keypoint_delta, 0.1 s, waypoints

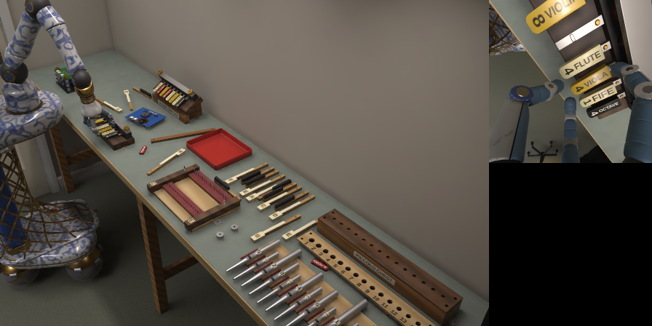R -654 1099 1854, 8 100 3, 93 -7 -36, 56, tips 0 -19 147, 60 35 147, -16 9 146. Base. Camera 1153, -1 57 82, 100 2 0

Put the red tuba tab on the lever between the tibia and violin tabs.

R500460500504500499496500501t500500500i500500500m500500500 B500500500
